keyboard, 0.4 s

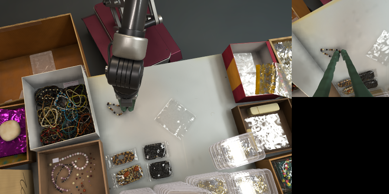R -6 710 215, 1 100 -3, 100 -1 2, 6. Camera 1506, 8 94 34, 100 -8 0

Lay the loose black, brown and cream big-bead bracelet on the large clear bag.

> d27 r62 s5 k4 e13 l3 x5
